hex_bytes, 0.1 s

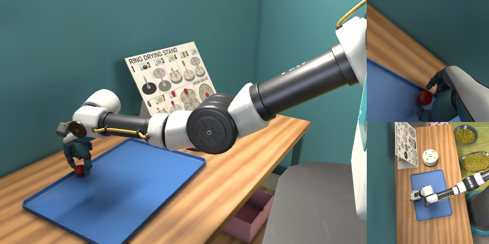R -290 470 780, 0 100 0, -81 0 59, 27, tips 15 18 124, 15 76 125, 6 44 74, -10 40 66, -22 39 60. Base. Camera 502, 0 39 92, 100 0 0

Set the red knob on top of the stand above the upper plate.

800800800800800800CB1800800800800800800800800800800800800800800800800800800
